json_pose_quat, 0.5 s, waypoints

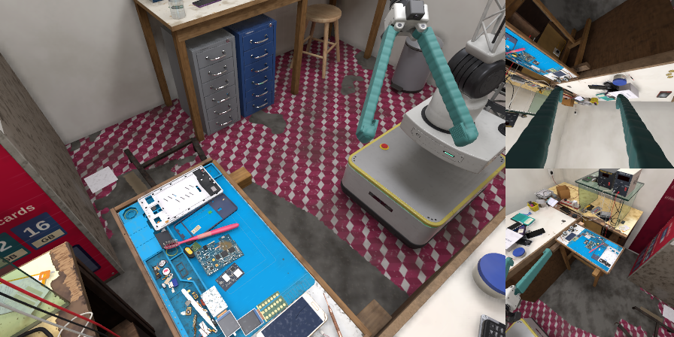R 756 151 983, 56 68 -47, -79 61 -5, 183. Camera 1302 332 1435, -37 -54 -76, -81 59 -3
{"arm": {"position": [0.756, 0.151, 0.983], "rotation": [0.472, -0.389, 0.764, 0.206], "gripper": 0.183}}

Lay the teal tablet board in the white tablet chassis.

{"arm": {"position": [0.816, 0.131, 0.963], "rotation": [0.453, -0.511, 0.724, 0.101], "gripper": 0.117}}
